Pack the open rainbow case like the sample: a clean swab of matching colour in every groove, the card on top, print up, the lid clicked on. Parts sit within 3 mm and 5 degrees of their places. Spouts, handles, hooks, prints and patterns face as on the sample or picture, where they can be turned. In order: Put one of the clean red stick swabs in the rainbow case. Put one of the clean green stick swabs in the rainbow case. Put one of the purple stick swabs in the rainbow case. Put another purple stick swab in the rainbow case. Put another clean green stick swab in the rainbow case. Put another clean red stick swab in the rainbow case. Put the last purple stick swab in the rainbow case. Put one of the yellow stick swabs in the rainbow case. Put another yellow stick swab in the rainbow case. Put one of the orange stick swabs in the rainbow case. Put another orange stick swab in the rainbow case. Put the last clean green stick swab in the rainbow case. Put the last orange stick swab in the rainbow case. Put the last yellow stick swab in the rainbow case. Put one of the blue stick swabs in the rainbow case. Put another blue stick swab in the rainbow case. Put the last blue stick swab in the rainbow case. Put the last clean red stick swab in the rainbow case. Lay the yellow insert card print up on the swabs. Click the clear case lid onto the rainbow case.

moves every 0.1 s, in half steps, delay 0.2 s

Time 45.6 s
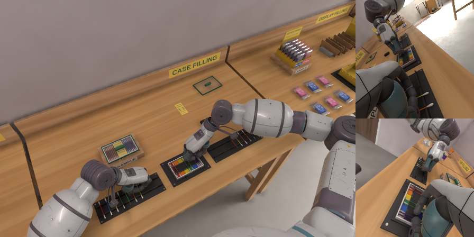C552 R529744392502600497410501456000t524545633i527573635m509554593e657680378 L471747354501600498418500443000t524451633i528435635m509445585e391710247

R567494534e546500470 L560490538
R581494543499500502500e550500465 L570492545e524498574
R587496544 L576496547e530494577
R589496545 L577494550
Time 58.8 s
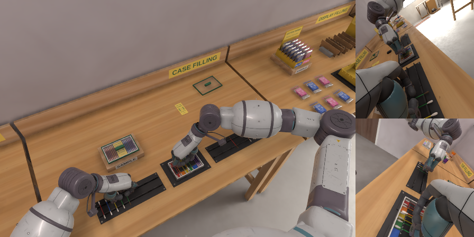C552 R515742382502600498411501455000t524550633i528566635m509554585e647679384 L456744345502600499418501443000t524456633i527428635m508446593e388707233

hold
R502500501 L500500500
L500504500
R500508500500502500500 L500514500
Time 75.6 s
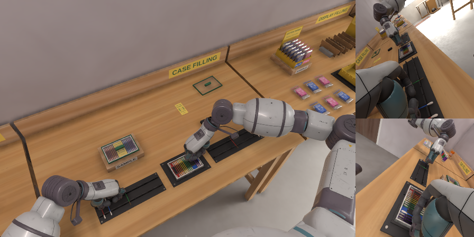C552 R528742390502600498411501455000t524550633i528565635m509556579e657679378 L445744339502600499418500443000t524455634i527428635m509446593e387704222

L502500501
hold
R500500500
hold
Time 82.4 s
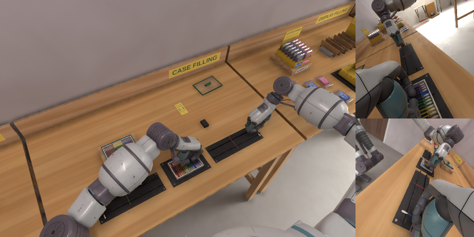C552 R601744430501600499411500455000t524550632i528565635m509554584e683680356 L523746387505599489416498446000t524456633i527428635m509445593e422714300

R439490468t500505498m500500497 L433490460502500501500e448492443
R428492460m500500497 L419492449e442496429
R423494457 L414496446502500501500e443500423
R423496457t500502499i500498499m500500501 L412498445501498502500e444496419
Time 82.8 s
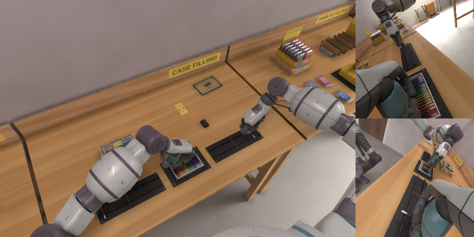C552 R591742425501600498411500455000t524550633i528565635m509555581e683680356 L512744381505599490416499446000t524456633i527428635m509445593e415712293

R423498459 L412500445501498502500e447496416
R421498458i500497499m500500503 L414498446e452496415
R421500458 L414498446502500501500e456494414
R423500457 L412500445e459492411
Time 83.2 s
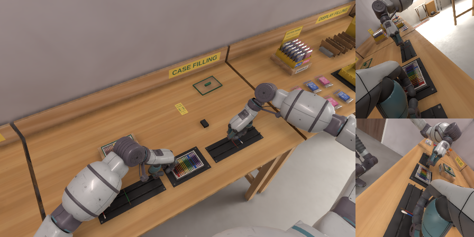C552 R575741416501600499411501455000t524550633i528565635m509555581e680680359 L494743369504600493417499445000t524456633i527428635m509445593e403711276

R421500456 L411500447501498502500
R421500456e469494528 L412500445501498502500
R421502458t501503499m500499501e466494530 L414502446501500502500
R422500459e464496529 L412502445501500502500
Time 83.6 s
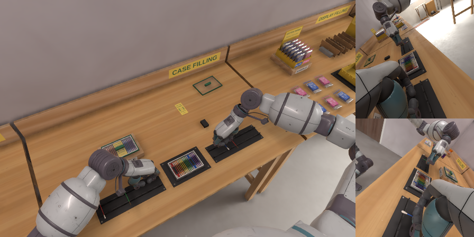C552 R559741407502600498411501455000t524550633i528565635m509555583e675680364 L476743358503600495417500444000t524456633i527428635m509445593e394710257

R423502457e462500531 L412502445
R421504456e459500532 L411502447502498501500
R422504459e455500533 L413506448
R426502460e456500531 L416504451501498502500
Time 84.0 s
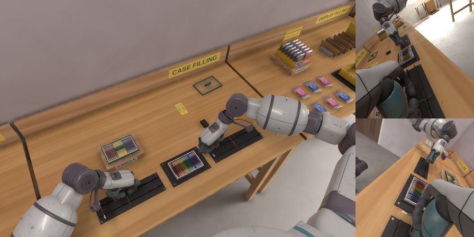C552 R542742398502600498411501455000t524550633i528565635m509554584e667679371 L457743346502600496417500444000t524456633i527428635m509445593e389707238

R433502464e459500528 L426504453501500502500
R450504471e467502522 L444504465
R466504482e477500514 L463502477
R484504491 L482504489
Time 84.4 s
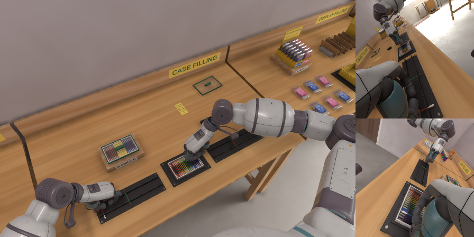C552 R528742390502600498411501455000t524550633i528565635m509554584e657679378 L441744336501600498418500443000t524456633i527428635m509445593e387705220

L495500496
hold
hold
hold
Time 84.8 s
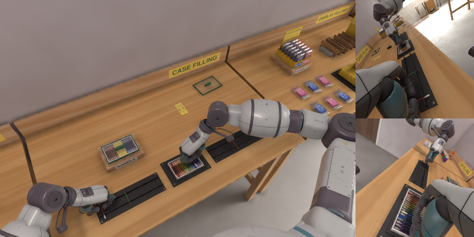C552 R524743388501600498411500455000t524550633i528565635m509554584e654679380 L437744334501600498418500443000t524456633i527428635m509445593e387704216

Re500488500
Re500476500
Re500470500
Re493470502
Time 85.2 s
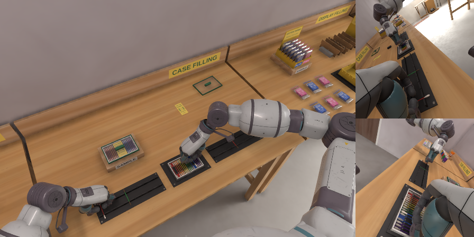C552 R524743388501600498411500455000t524550633i528565635m509554584e654678380 L437744334501600498418500443000t524456633i527428635m509445593e387704216

Re493470502
Re496468501
hold
hold
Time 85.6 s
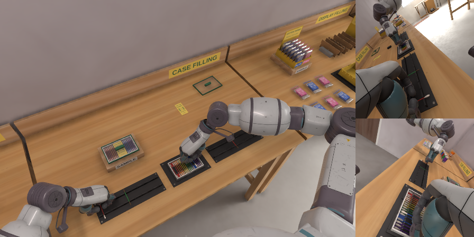C552 R524743388501600498411500455000t524550633i528565635m509554584e653672380 L437745334501600498418500443000t524456633i527428635m509445593e387703216

hold
hold
R501508502500502500500 L499514502
R501514504500504500500 L499526502
R501518504500506500500 L499526502
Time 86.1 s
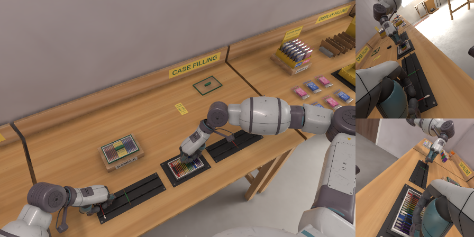C552 R524743388501600498411500455000t524550633i528565635m509554584e653670380 L437744334501600498418500443000t524456633i527428635m509445593e387703216

R499516504 L499516502t500499500i500501500
R499512502500502500500 L500508500t500495500i500505500
R500508500
Rt500501500i500499500 Li500505500
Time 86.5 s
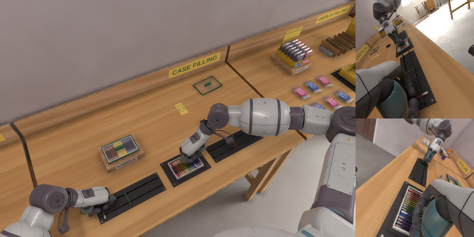C552 R524746389501600498409500458000t524550633i528565635m509554584e653671380 L437749335501600498418500443000t524456633i527428635m509445593e387705216

Rt500499500i500501500 Lt500497500i500503500
R500500500 Lt500501500i500501500
Rt500498500i500502500 Lt500499499i500502499m500500499
Rt500497500i499504500m500500503 Lt501498498i501502498m500501496
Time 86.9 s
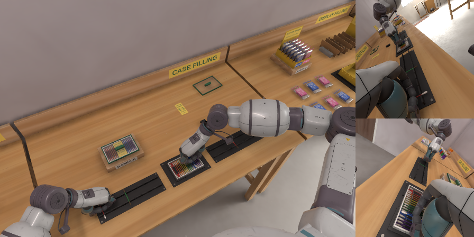C552 R524747389501600498409500458000t524550633i528565636m509554584e653671380 L437749334501600498418500443000t524451633i527433636m509445593e387705216

Rt500495500i499506500m500500506 Li501503498
Rt500497500m500500503 Lt501497499m500500496
Rt500498500m500500503 Lt500498500m500500496
Rm500500503
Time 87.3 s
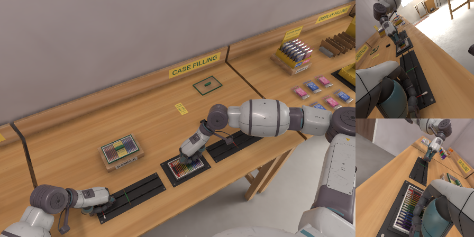C552 R524747389501600498409500458000t524546633i527570635m509554587e653671380 L437749334501600498418500443000t524451632i528434634m509446590e387705216

L500500500m500500497
R500490500m500500503e502490499 L500490500
R499480502t500498500i500501500e505486497 L501480502
R498480514t500495500i499505500 L512476508
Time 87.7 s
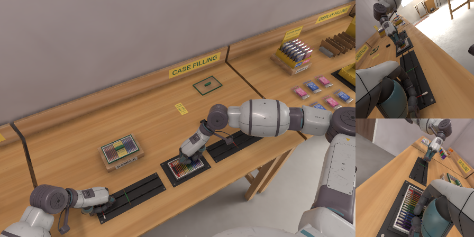C552 R524747389501600498409500458000t524544633i527572636m509554591e653671380 L437749334501600498418500443000t524450632i528435634m509446585e387705216

R497488530t500492500i499508500 L528482517
R494498557498498499500t501490501i499510500 L551488532
R488500576t501489501i499510500 L568492545e502508563
R486500590498496499500t500490500i499510500e456500523 L582494553e505510576
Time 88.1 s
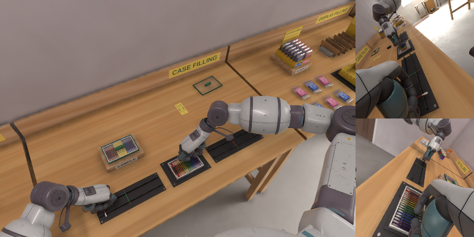C552 R524743391501600498409500458005t524540633i526577636m509554592e652670380 L440745336501600498418500443000t524450632i528435635m509446584e387705219

R487498596498496499500e449498525 L588496555e509512582
R486498598498496499500e445500526 L591496554
R486500598498496499500e443506525 L590498555
R488502599499496498500e436506525 L592500556
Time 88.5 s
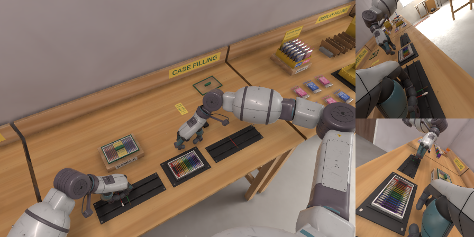C552 R522743409501600496410499456024t524528633i525589636m509554592e644670384 L456744346501600497418499443000t524450632i528435635m509446584e388707234

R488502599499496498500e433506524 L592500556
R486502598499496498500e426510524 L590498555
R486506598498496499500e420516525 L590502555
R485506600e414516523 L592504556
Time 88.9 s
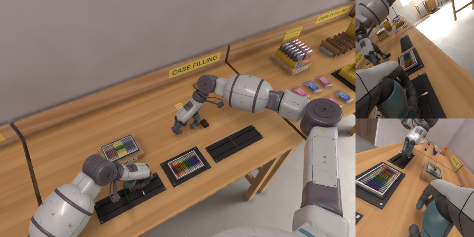C552 R519743430502600494412499453025t524527633i525590636m509554592e631672390 L475743358501600497418499443000t524450632i528435635m509446584e393709253

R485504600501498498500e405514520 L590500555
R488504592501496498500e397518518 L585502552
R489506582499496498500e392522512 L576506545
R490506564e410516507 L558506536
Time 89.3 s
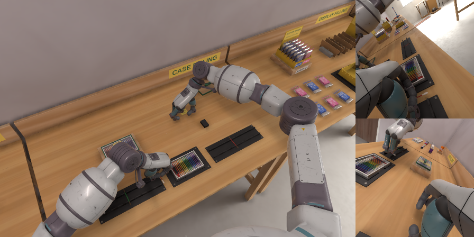C552 R516744450502600491413497451025t524527633i525590636m509554592e613675394 L494743370501600497418499443000t524450632i528435635m509446584e401711272

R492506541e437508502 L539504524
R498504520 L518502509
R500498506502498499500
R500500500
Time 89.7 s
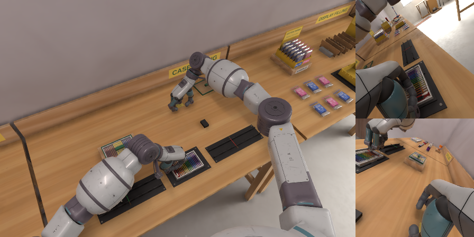C552 R514745464503599490414497450025t524527633i525590636m509554592e595679396 L507745377501600497418499443000t524450632i528435635m509446584e408712285

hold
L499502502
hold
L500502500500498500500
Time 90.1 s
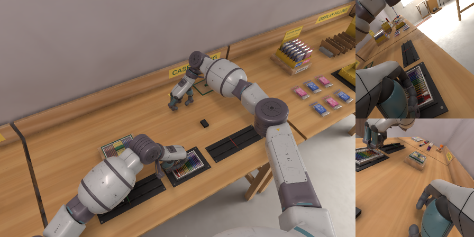C552 R514745464503600491414498449025t524527633i525590636m509554592e593679396 L507745377501600498418500443000t524450632i528435635m509446584e409712285

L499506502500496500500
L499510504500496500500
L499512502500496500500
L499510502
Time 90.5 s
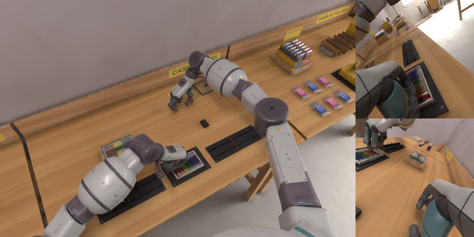C552 R514745465503600491414498449025t524527633i525590636m509554592e593679396 L507745378501600498418500442000t524450632i528435635m509446584e409712285

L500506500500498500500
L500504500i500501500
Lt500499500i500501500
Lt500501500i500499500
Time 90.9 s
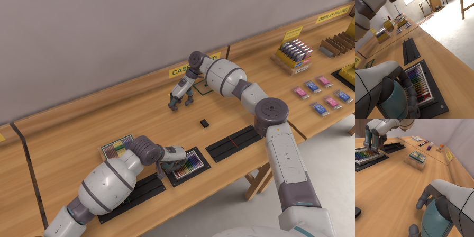C552 R514745465503600491414498449025t524527633i525590636m509554592e593679396 L507747378501600498420500441000t524450632i528435635m509446584e409714284

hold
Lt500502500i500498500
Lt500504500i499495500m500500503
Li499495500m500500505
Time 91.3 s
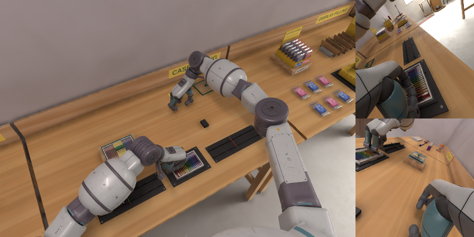C552 R514745465503600491414498449025t524527633i525590636m509554592e593679396 L507748378501600498420500440000t524451632i528434635m509446584e409714284

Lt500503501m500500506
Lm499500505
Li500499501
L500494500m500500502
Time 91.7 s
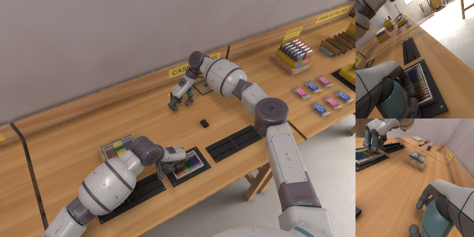C552 R514745465503600491414498449025t524527633i525590636m509554592e593679396 L507748378501600498420500440000t524454633i527429635m509446589e409714284

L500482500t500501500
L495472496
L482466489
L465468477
